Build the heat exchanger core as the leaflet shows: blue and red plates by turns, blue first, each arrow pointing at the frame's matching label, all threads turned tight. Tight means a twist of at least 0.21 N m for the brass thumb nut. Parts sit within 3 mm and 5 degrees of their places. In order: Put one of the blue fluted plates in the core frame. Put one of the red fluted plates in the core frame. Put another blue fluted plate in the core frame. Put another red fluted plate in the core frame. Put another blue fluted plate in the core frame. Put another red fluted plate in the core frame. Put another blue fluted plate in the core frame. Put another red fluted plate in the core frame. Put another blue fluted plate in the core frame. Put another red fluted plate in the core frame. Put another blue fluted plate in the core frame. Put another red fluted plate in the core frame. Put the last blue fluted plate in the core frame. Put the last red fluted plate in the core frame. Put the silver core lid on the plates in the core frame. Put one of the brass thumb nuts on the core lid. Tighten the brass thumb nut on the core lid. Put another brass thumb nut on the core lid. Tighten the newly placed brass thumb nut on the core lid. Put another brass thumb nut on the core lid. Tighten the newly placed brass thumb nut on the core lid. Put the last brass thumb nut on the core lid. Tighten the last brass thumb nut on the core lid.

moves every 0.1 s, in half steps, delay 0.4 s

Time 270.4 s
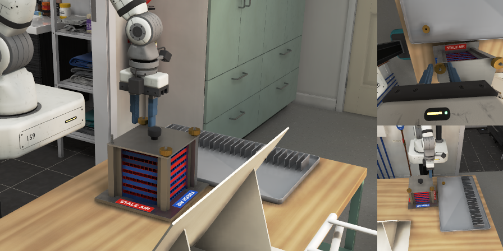C520 R477627589500600500598500482035e419498610

R502500500500390500500
R500500500500430500500
R500500500500472500500
hold
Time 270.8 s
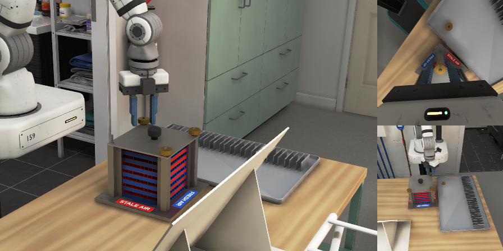C520 R476627589500600500585500552035e419498610

hold
R500500500500504500464
R500500500500516500500
R500500500500554500500
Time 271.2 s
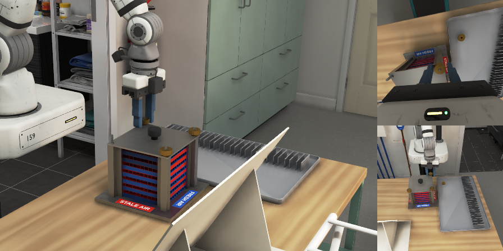C520 R476627589500600500556500583035e419498610

R500500500500592500500
R500500502500612500500
R502500498498612500500
R500500498498588500500
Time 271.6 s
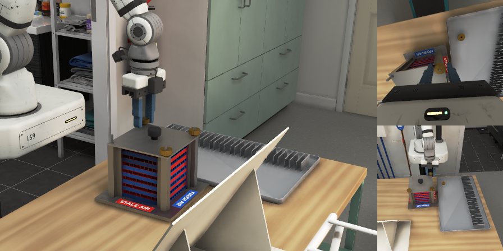C520 R476627589500600500569500573026e419498610

R500500498498558500500
R500500498500542500500
R500500498498540500500
R498500498498540500500
